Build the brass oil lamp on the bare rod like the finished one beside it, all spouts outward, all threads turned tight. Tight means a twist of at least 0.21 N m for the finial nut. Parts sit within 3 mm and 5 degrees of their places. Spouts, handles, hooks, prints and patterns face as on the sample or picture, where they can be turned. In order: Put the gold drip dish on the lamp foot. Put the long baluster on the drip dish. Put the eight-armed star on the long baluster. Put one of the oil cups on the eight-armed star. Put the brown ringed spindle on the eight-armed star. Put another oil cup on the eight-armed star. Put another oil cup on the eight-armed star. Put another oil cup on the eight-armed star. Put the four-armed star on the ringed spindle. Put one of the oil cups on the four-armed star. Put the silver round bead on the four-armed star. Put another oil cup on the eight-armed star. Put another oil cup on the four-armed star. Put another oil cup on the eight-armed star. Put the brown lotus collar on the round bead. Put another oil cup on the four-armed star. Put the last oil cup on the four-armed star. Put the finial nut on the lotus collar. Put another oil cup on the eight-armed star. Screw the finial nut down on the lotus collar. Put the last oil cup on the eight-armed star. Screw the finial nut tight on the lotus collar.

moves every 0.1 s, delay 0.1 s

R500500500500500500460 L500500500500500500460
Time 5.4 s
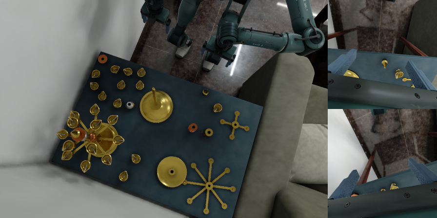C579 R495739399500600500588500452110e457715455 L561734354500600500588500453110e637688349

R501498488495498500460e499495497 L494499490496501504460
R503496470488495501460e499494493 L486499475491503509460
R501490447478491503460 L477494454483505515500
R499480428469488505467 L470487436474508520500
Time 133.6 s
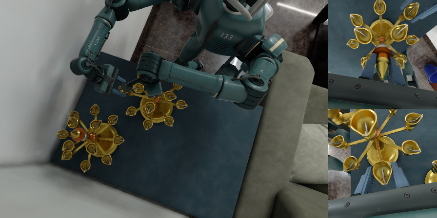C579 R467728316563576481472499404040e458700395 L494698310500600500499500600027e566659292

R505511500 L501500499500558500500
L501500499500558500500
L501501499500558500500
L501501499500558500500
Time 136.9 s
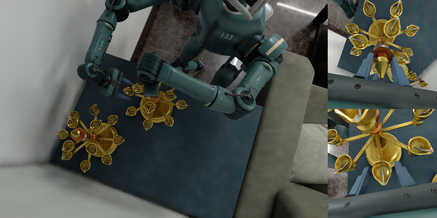C579 R467735316562576482472500404054e457703396 L494699310500600500499500400038e562669287

R489482504501505502500 L500499500500451500500
R481481507503515507500 L500499500500445500500
R471486513505525511500 L500500501500443500500e505490504
R463494519507532514500 L500500501500442500500
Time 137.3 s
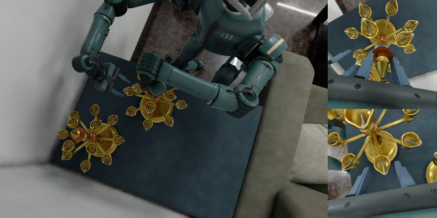C579 R461728319554581475458500409054e456699400 L494699310500600500562500422038e563666288

R460503523509534514540 L500500500500441500500
R463508524510533511540 L500500500500442501500e505490505
R470509521509526508540 L500500500500442501500
R479507516506517505538 L500499500500441500500
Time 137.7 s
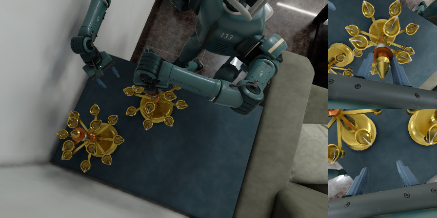C579 R445730329524592468420500440067e454693415 L494699310499600500600501498038e565662290

R489504508503508502500 L500499499501442500500e504489507
R495502503 L500500500500441500500
L501500500500442500500
L500500500500442500500e504488509
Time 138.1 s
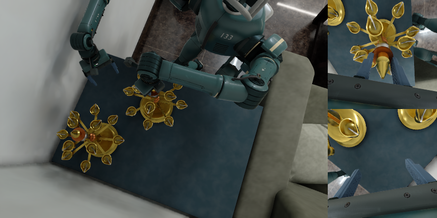C579 R441731332518594470414500449100e453692419 L494699310500600500565500576038e567658293

L500500500500442500500
L500500500500442500500
L500500500500442500500
L500500500500442500500e503488513
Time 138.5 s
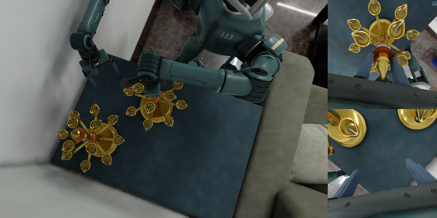C579 R441731332518594470414500449100e453692419 L494699310500600500483500599038e568653297

L500499500500442500500
L500499500500442500500
L500500500500442500500
L500500500500442500500e501494509
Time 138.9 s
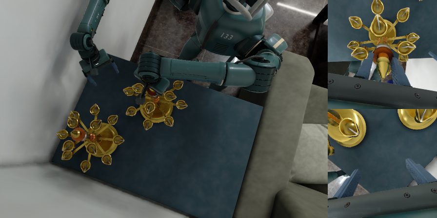C579 R441731332518594470414500449100e453692419 L494699310500600500408500540038e570647304

L500500500500442500500e501498503
L500500500500442500500e500500501
L500500500500441500500e500499501
L500500500500442500500e500500500
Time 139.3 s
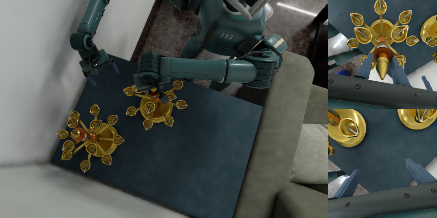C579 R441731332518594470414500449100e453692419 L494699310499600500406500465038e570647305

L500500500500446500500
L500500500501455500500
L500499501500468500500
L500500500500485500500
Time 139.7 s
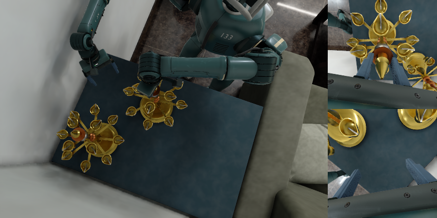C579 R441731332518594470414500449100e453692419 L494699310499600500455500411038e570645307

hold
hold
hold
L500500500500501500462
hold
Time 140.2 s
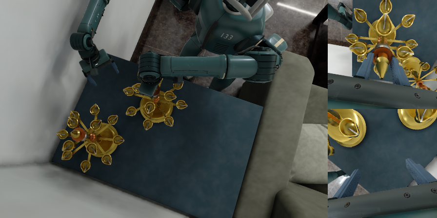C579 R441731332518594470414500449100e453692419 L494699310499600500461500408038e570645308

hold
hold
hold
hold
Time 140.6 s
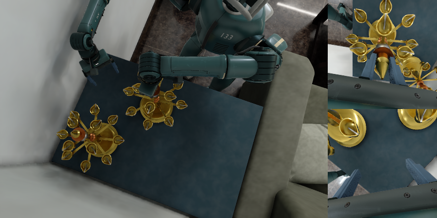C579 R441731332518594470414500449100e453692419 L494699310499600500461500408027e570645308

L500500500500511500500
L500500500500532500500
L500500500500549500500
L500500500500556500500
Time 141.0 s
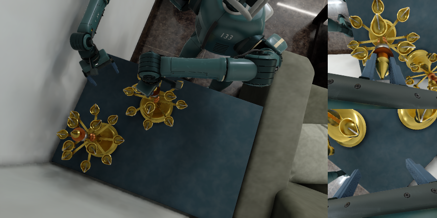C579 R441731332518594470414500449100e453692419 L494699310500600500426500432027e570647304

L500500500500558500500
L500500500500559500500
L500500500500558500500
L500500500500557500500
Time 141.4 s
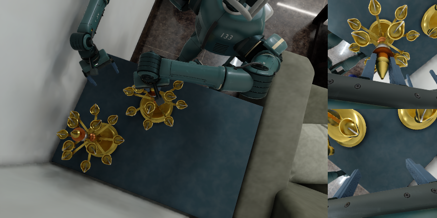C579 R441731332518594470414500449100e453692419 L494699310500600500400500502027e569651299

L500500500500558500500e498509490
L500501500500558500500
L501501500500559500500
L501501500500558500500
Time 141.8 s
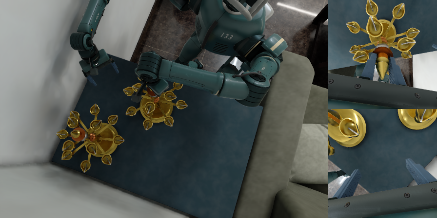C579 R441731332518594470414500449100e453692419 L494699310500600500447500585027e567657294

L501501500500559500500e498510493
L501501500500559500500
L501501499500558500500
L501501499500558500500
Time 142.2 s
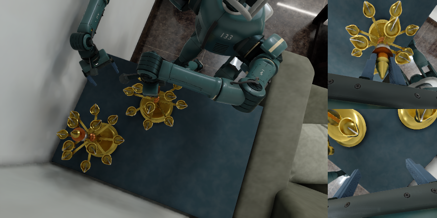C579 R441731332518594470414500449100e453692419 L494699310499600500521500598027e566660291

L501501499500558500500
L501501499500558500500e497507496
L501501499500558500500
L500501499500558500500e498505498
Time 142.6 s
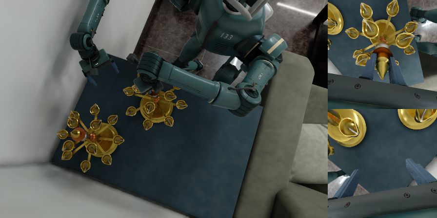C579 R441731332518594470414500449100e453692419 L494699310499600500589500546027e564665289

L500501499500558500500e500501500
L500501499500559500500
L500501499499559500500e501499500
L500501499499558500500
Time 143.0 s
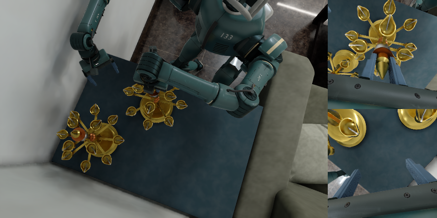C579 R441731332518594470414500449100e453692419 L494699310500600500587501451027e564666288

L500501499500558500500e500499500
L500501499500558500500e502498500
L500501499500554500500
L500501499500546500500
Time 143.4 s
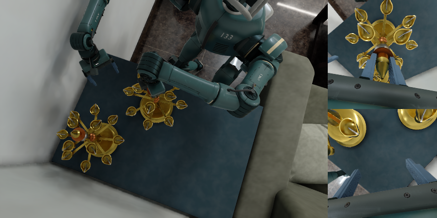C579 R441731332518594470414500449100e453692419 L494699310500600500521500402027e563667288

L499501499500532500511
L499501499500514500500
hold
hold
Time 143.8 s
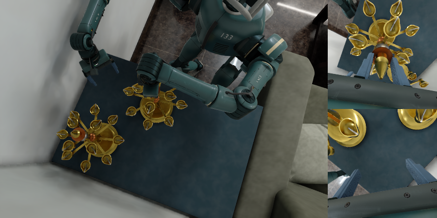C579 R441731332518594470414500449100e453692419 L494699309500600500492500400038e563668287

L500500501500488500500
L500500501500467500500e504492503
L500500500500451500500
L501499500500443500500
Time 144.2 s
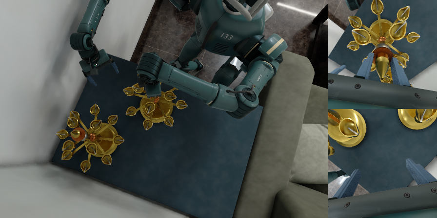C579 R441731332518594470414500449100e453692419 L494699310500600500524500403038e563667288

L500500500500441500500
L500500500500440500500e505489505
L500500500500441500500
L500499500500442500500
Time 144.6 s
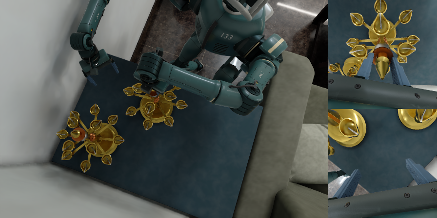C579 R441731332518594470414500449100e453692419 L494699310500600500590500457038e565663290

L500500500500441500500e504489507
L500500500500441500500
L500499500500441500500
L500500500500442500500e505489509
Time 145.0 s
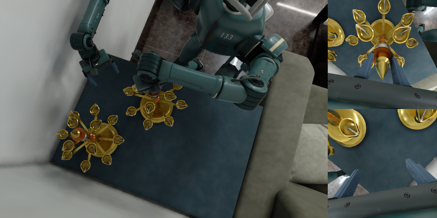C579 R441731332518594470414500449100e453692419 L494699310500600500585500552038e567657293

L500500500500440501500
L500500500500440500500
L500500500500441500500e503488511
L500500500500441500500
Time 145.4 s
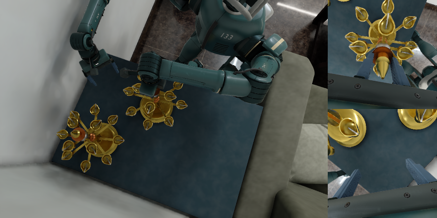C579 R441731332518594470414500449100e453692419 L494699310500600500523500597038e568654296

L501499500500441500500
L500500500500442500500e503489515
L500500500500441500500
L500499500500442500500e501493510
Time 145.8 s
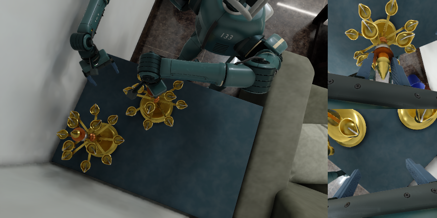C579 R441731332518594470414500449100e453692419 L494699310500600500439500579038e569648302

L500499500500442500500e501497505
L500500500500442500500e500499502
L500500500500441500500e500500499
L500500500500441500500e500501499
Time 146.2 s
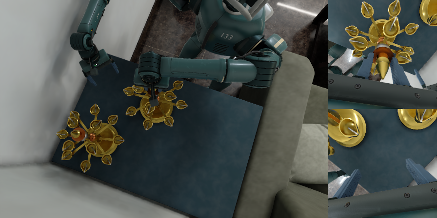C579 R441731332518594470414500449100e453692419 L494699310499600500400499504038e570646305

L500501500500440500500e500500501
L500500500500441500500e500499502
L500500500501446500500
L500500500501454500500
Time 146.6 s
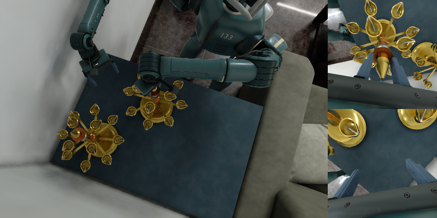C579 R441731332518594470414500449100e453692419 L494699310499600500442500419038e570646306

L500500500500469500500
L500499500500486500500
L500500500
hold
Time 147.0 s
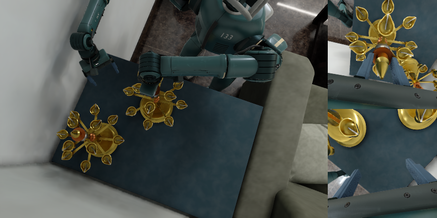C579 R441731332518594470414500449100e453692419 L494699310499600500467500406038e570645308

hold
L500500500500500500500
L500500500500500500462
hold
hold
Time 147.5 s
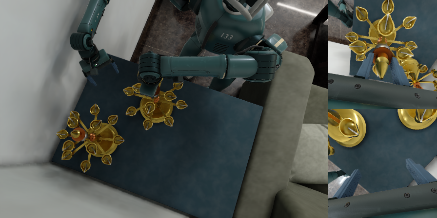C579 R441731332518594470414500449100e453692419 L494699310499600500467500406034e570645308

hold
hold
hold
L500500499500503500500
L500500499500522500500
